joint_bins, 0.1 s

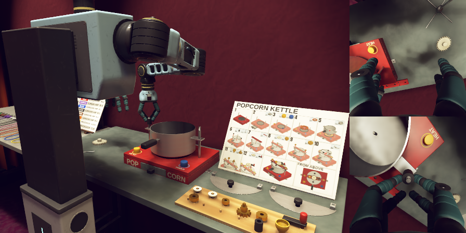R joints 77 0 -94 77 78 -83 -56, 421 85 998, -1 -1 -100, -70 71 0, 17, tips 18 -16 131, 19 17 131, -19 10 129, -19 -11 129. L joints 73 69 -84 134 -102 87 140, 347 221 1051, 0 0 -100, 26 97 0, 112, tips 18 66 131, 19 -66 131, -19 -66 131, -19 66 131. Torso joints 839. Base. Camera -460 -686 1301, 79 56 -25, 57 -82 -1

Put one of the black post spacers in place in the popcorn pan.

127 127 127 127 127 129 127 4 128 128 128 128 128 128 128 128 128 128 128 128 128 128 128 128 128 128 128 255 128 128 128 128 128 128 128 128 128 128 128 128 128 128 128 128
